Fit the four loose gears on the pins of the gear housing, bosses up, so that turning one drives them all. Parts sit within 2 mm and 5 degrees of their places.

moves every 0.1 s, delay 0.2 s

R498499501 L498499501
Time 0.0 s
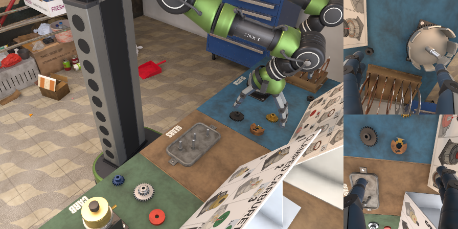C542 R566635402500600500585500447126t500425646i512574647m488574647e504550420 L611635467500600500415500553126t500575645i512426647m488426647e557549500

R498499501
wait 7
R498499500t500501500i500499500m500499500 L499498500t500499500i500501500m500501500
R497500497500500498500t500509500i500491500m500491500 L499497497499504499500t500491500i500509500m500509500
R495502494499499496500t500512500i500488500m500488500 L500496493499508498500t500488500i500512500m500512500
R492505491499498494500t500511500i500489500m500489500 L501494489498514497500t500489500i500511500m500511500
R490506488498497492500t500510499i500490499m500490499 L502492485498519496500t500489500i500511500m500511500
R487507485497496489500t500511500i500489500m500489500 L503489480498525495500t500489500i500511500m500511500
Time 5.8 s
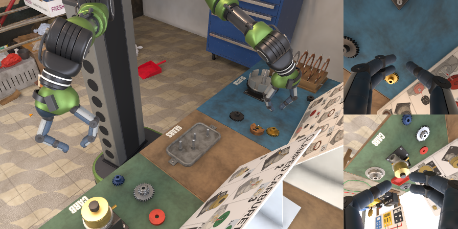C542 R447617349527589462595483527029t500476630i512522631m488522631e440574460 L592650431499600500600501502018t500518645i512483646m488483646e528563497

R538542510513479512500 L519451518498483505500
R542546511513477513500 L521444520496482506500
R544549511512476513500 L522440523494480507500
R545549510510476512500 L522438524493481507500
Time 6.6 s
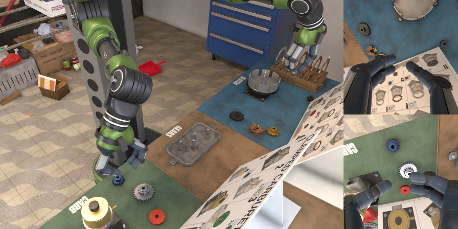C542 R473647355509599495574497567029t500476630i512522631m488522631e441576443 L605615443489599487590515540018t500518645i512483646m488483646e534564504

R512516494502490505500 L508471512494493504500
R507511496501493503500 L506479509495495502500
R503506498
R501502499500498500500 L501494503
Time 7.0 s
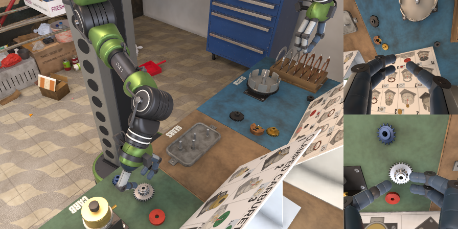C542 R479655353501600500562500578029t500476630i512522631m488522631e445576437 L609602447485596476584525548018t500518645i512483646m488483646e537564506

hold
hold
hold
R499501501500493500500
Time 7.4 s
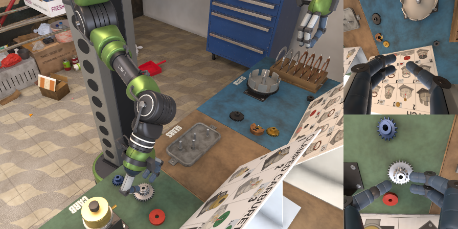C542 R480656352500600500560500580029t500476630i512522631m488522631e445576436 L610600448485596474583526549018t500518645i512483646m488483646e537563506

R499504501500487500500
R499508501499483500500 L499499501
R499510501499485500500
R499511501499490500500
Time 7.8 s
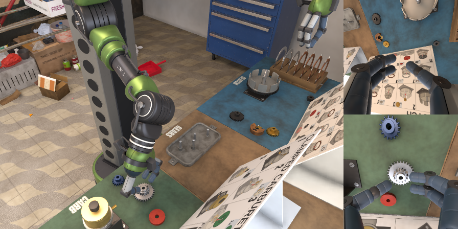C542 R480658352500600500550500586029t500476630i512522631m488522631e444576437 L610600448485596475583526549018t500518645i512483646m488483646e537563506

R499510501
R499508500500498500500
R499505501
hold
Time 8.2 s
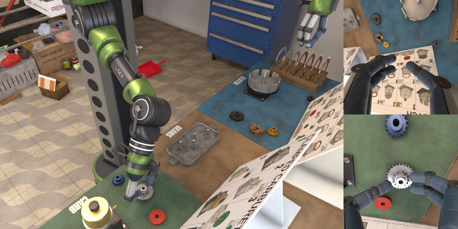C542 R480661352500600500542500591029t500476630i512522631m488522631e444576438 L609600448485596475583526549018t500518645i512483646m488483646e537563506

R500500501
hold
Rt500505500i500495500m500495500
hold
Rt500505500i500495500m500495500
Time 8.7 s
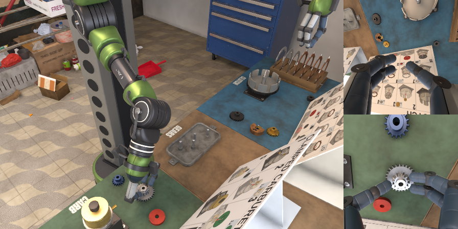C542 R480662352500600500542500591028t500477630i512522631m488522631e444576437 L610600448485596475583526549018t500518645i512483646m488483646e537563506

Rt500505500i500495500m500495500
Rt500501500i500499500m500498500
Rt500507496i500495497m500495497
Rt500513491i500490494m500490494
Rt500518487i500485491m500486491
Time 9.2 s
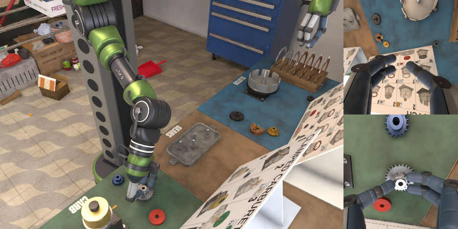C542 R480662352500600500542500591018t500483629i512518631m488517631e444576437 L610600448485596475583526549018t500518645i512483646m488483646e537563506

Ri500485492
Rm500485492
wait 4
R499498501
R499496501
R499492500
R500488501
R502481504500499500500
R507476509500496500500
